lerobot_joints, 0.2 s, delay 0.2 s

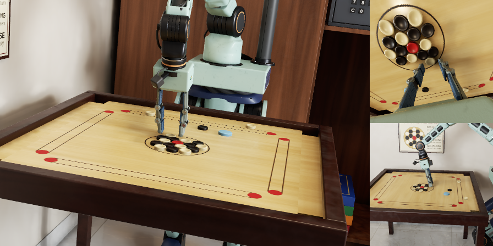R joints 16 49 17 85 -15 64 6, 525 -45 32, -26 0 -96, 0 -100 0, 45. Torso joints 204. Base. Camera 1981 273 428, -95 -18 -25, -22 97 11
{"j1.pos": 15.9, "j2.pos": 49.2, "j3.pos": 17.2, "j4.pos": 84.7, "j5.pos": -15.1, "j6.pos": 63.8, "j7.pos": 6.0, "grip.pos": 33, "t1.pos": 204.4, "forward.pos": 0.0, "left.pos": 0.0, "turn_left.pos": 0.0}

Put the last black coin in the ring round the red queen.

{"j1.pos": 16.4, "j2.pos": 37.5, "j3.pos": 17.4, "j4.pos": 101.7, "j5.pos": -12.8, "j6.pos": 53.3, "j7.pos": 12.0, "grip.pos": 33, "t1.pos": 204.4, "forward.pos": 0.1, "left.pos": -0.1, "turn_left.pos": 0.0}
